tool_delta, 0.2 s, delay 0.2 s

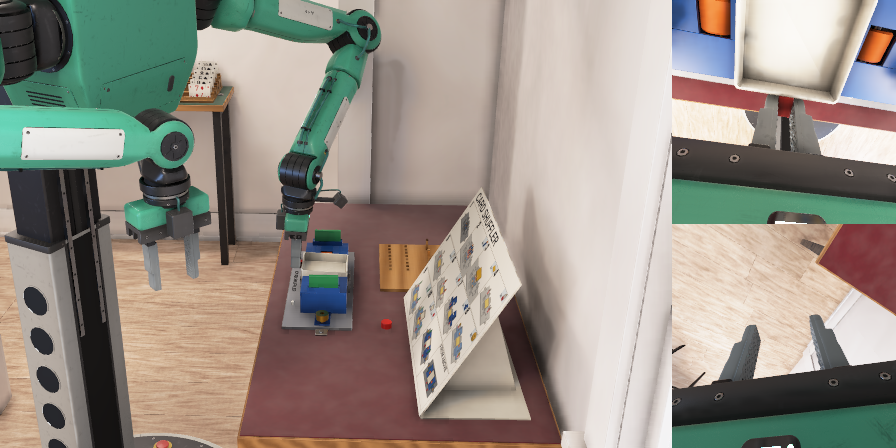R -234 572 1092, 1 100 1, 79 -1 62, 50. L -85 831 1659, -5 100 0, -3 0 -100, 13. Base. Camera 902, 0 41 91, 100 0 0

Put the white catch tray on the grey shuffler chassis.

R500500500 L500500507500500500488 B500500500
